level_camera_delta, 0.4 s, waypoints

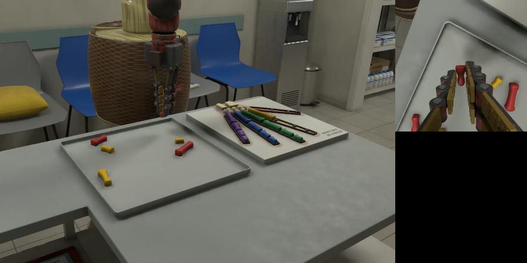R -84 390 1043, -1 100 -1, 90 0 -44, 14. Base. Camera 1289, 1 40 91, 100 -2 0

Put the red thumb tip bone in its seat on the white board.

R597501534501450499486 B500500500
